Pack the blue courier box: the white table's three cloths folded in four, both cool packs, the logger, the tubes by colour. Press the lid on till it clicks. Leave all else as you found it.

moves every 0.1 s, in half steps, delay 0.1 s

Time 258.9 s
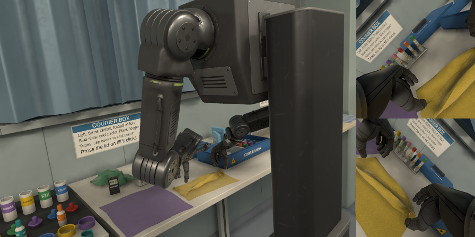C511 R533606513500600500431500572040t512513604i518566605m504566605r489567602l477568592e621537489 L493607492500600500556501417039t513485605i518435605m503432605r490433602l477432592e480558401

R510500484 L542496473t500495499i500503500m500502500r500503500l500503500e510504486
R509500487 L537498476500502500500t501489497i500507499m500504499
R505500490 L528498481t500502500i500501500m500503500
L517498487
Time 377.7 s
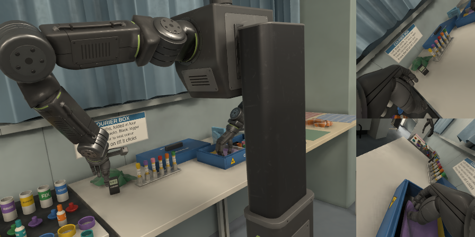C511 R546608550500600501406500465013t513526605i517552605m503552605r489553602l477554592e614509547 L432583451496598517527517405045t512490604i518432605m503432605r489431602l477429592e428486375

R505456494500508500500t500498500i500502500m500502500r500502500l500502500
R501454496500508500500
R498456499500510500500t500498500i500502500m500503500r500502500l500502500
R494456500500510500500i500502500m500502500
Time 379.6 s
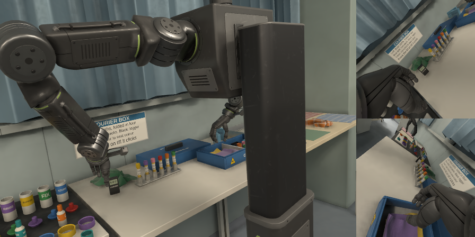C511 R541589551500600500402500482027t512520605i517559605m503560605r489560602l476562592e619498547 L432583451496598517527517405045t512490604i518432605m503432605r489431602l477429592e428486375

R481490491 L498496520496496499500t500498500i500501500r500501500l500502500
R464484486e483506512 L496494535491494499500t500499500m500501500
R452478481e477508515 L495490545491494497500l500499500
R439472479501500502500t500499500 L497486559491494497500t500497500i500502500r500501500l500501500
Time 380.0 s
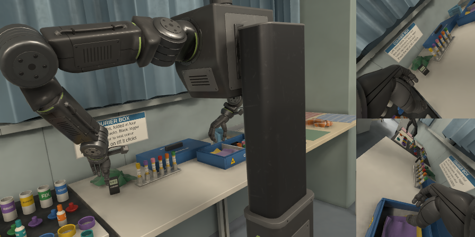C511 R538588550500600500402500481027t512520605i517559605m503560605r489560602l476562592e617499548 L431583454495599514530514406044t512489604i518433605m503432605r489432602l477431592e432493372

R430468475 L501486571488494495500t501491500i500504500m500502500r500502500l500502500
R419468475i500501500r500501500 L501486579486496494500t500497500i500502500
R417470475 L501488579486498494500t501491499i500505500m500504500r500502500l500502500
R413472474m500501500 L498488576488498493500t500502500i500501500m500502500
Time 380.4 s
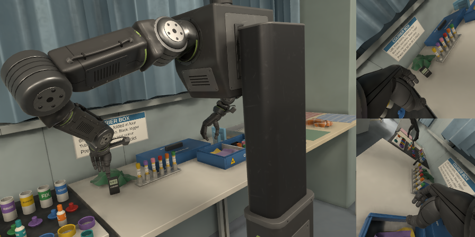C511 R527583546500600500402500481028t512519605i518560605m503560605r489560602l476562592e612502551 L430581464497600507534508406036t513483604i518435605m503434605r489434602l477432592e434507373

R413474474 L494488571490498495500m500502500r500502500l500502500
R413478474t500499500l501501500 L491490566493498496500
R413484474 L489492560495500497500t500501500i500501500l500499500
R411490475i500501500r500501500l500501500 L485494555i500501500r500501500l500501500
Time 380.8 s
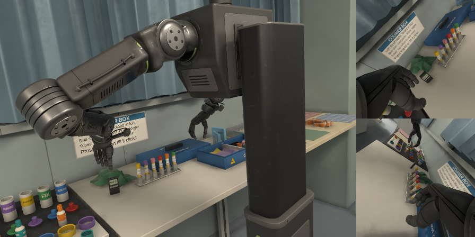C511 R513580543500600500402500481029t512519605i518560605m503561605r489561602l477562592e602508555 L429580475500600501536501407035t513485604i518437605m503437605r489436602l477434592e434518381

R409494476500498500500e416536519 L482496551m500501500l500499500
R407496476t501499500m500501500l500501500e411534517 L479498548500502500500t500498500i500501500r500502500l500502500
R404498475501496502500e408532513 L477498547t500492499i500504499m500502499r500502500l500503500
R402498473t500499500i500501500m500501500r500501500l500501500 L477498547501504502500t500499500i500501500m500501500
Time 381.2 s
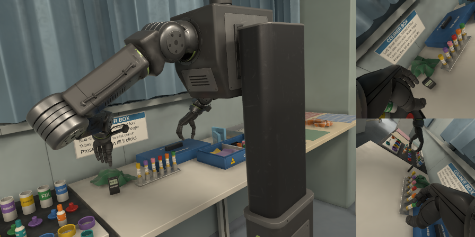C511 R498579539500600500402500481031t512518605i518561605m503561605r489562602l477563592e589514557 L426579483501600500535500406033t513483604i518438605m503438605r490437602l477435592e433524388

R400498474501496502500 L478498544501506502500t500493499i500504500m500503500r500502500l500502500
R401498476t500499500i500501500m500501500r500501500l500501500 L480500544501508502500t500502501i500500501m500501501
R401498476500496500500 L477500542500508500500t500496500i500502500m500501500l500501500
R401496478500496500500t500498500i500501500m500501500r500501500l500501500 L479500540500508500500t500502501i500499500m500501500r500501500
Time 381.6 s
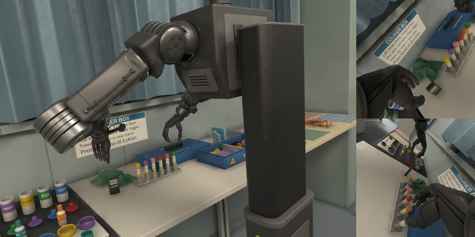C511 R483579535500600500402500479033t513517605i518562605m503562605r489563602l477564592e574518557 L422579491500600500532500405026t513480604i518441606m503440605r490439602l476437592e432527395

R404496479501496502500t500499500i500500501 L478500538500510500500t500501500i500501500
R406496481501496502500t500499500i500501500m500501500l500501500 L479500536501510502500m500501500r500501500l500501500
R411498481501496502500 L483500532501512502500t499500500
R416498484501496502500 L484500530501512502500t500497500i500502500r500502500l501502500
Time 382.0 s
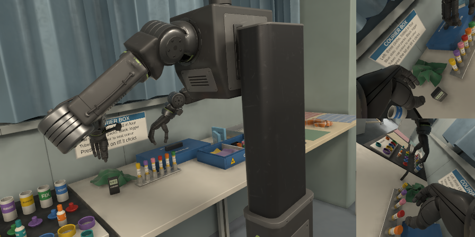C511 R467579532500600500403500476035t512516605i518563606m503563605r489563602l477565592e559520555 L418580497500600500527500404026t513480604i518442605m503441605r490440602l476438592e431529401

R421498487501496502500 L485502526502514499500t500492498i500504499m500502499r500502500l501503500
R426498489 L484502522502516499500t500497500i500502500m500501500r500502500
R429500493e426494477 L484502517500518500500t500502500r500501500l500500499
R433506493500498500500 L483504513500524500500t500502500r500502500l500501500
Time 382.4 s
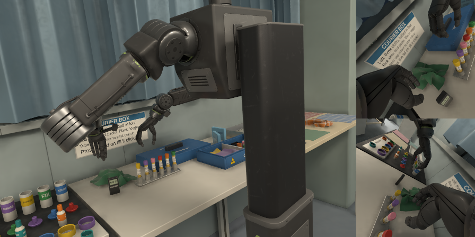C511 R454579531500600500403500474035t512516605i518563605m503563605r489563602l477565592e547521552 L416580501500600500519500402019t513475604i518444605m503442605r490443602l477441592e430529405

R434512495 L483506512502530501500t501495499i500503499m500502500r500502500l500502500
R438520496500498500500 L481510508504538501500t500499501i500502500m500503500r500502500
R441526497501498502500 L480512504504544501500t500498500i500503500m500501500r500502500l500503500
R449532499 L482512501504546501500t500493498i500505499m500502499l500502500
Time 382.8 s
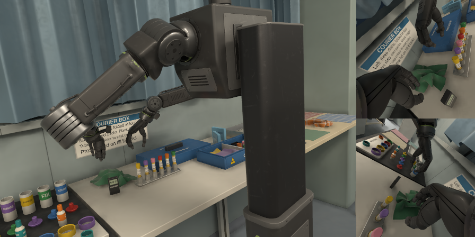C511 R444581530500600500404500473035t512516605i518564605m503563605r489563602l477565592e537521547 L413582502500600501503501400017t513475604i518446605m503444605r490445602l477443592e429527408

R460536500501498502500 L481512500504548501500t500499500i500501500m500501500
R473540500 L485510498506546500500t500495499i500502499m500502500r500501500
R485544500 L487510500506544500500t500503502i500498501l500501500
R494554500 L489512499506542500500t500501500i500501500m501500500
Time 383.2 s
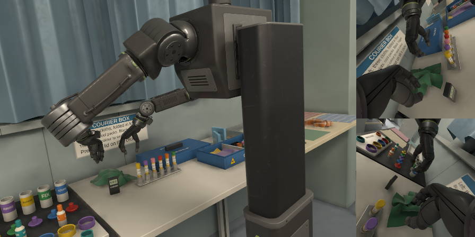C511 R437587530500600500404500472035t512516605i518564605m503563605r489563602l477565592e530523541 L409584502501600503478503403010t513471603i518449604m503446605r490446602l477444592e428527412

R498562501 L489512497508542498500t500495499i500503500m500502500
R499568498 L491512497508540498500t500502500i500499500m500501500
R500574500 L493512496508538498500m500501500
R501566498501500502500 L495510497508534498500
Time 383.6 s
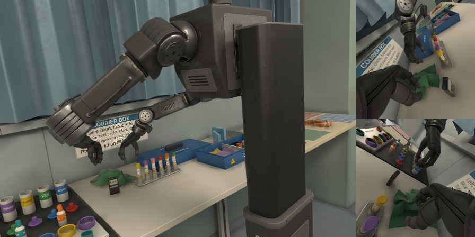C511 R436597530500600500404500472035t512516605i518564605m503563605r489563602l477565592e527527535 L407586502503600506457507410010t513471604i518449605m503447605r490447602l477445592e428528417

R502556499 L497508497506526498500
R506538498 L499504498504518499500
L501500498502510499500
hold
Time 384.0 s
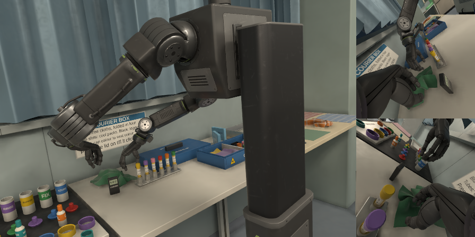C511 R436605530499600500404499472035t512516605i518564605m503563605r489563602l477565592e525530529 L406588502506599509445510417014t513474604i518447605m504447605r490447602l477445592e429529421

hold
R504498499
hold
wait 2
R504498499 L502500499
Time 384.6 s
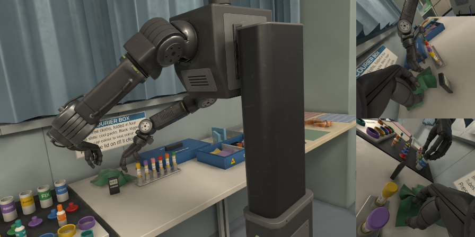C511 R436606530499600500404499472035t512516605i518564605m503563605r489563602l477565592e525530529 L406588502506599509444511418014t513474604i518447605m504447605r490447602l477445592e429529421

R504500499
R504502499 L502502501
R504504499e496504501 L504504501e497504505
R504504499e497506503 L504506499e497508503
R504506499e497508503 L504506499e499510502
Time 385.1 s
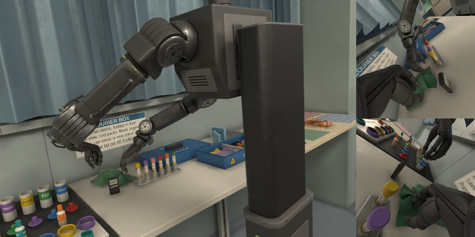C511 R436607530499600500404499472035t512516605i518564605m503563605r489563602l477565592e524531529 L406589502506599509444511418014t513474604i518447605m504447605r490447602l477445592e428529421

R504506499e498508499 L504508499e499510504
R504508499e497510497 L504508499e500512506
R504508499e497512497 L504510499e500512506
R504510499e497514497 L502510499e500514506
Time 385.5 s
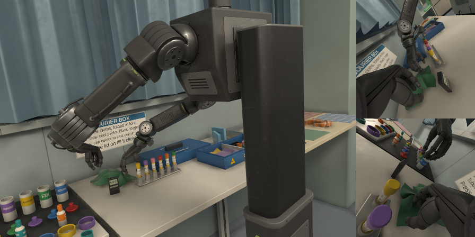C511 R436609530499600500404499472035t512516605i518564605m503563605r489563602l477565592e524533529 L406590502506599509444511418014t513474604i518447605m504447605r490447602l477445592e428531421

R504510499e497514497 L502512499e500514506
R504512499e497514497 L502512499e500514506
R504512499e497514497 L504512499e500514506
R504512499e497514497 L504512499e500514506
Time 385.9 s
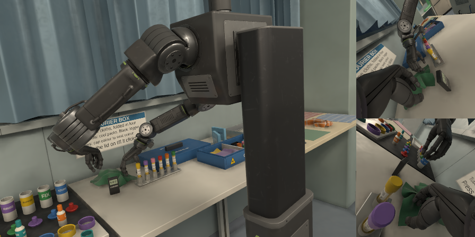C511 R436611530499600500404499472035t512516605i518564605m503563605r489563602l477565592e524535529 L406593502506599509444511418014t513474604i518447605m504447605r490447602l477445592e428533421

R504510499e497512497 L504512499e500514506
R504510499e497512497 L504512499e500514506
R504510499e498512499 L504510499e500514506
R504510499e497512497 L504510501e500514506
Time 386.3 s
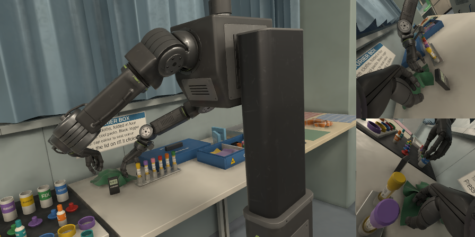C511 R436613530499600500404499472035t512516605i518564605m503563605r489563602l477565592e524537529 L406595502506599509444511418014t513474604i518447605m504447605r490447602l477445592e428535421

R504508499e497512497 L502508499e500512506
R504508499e497510497 L502508499e500510506
R504506499e497508497 L502506499e500508506
R504506499e497508497 L504506499e500508506
